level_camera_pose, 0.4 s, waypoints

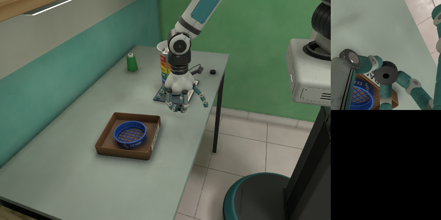R 24 536 710, 0 100 -1, -29 -1 -96, 26, tips 0 -21 146, 91 -29 144, 12 17 146, -12 17 146, -100 -32 140. Camera 671, -4 61 79, 100 6 0
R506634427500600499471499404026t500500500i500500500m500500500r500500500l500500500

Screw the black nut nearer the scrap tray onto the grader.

R504619442500600500501500400011t500509495i499500500m495493496r505493496
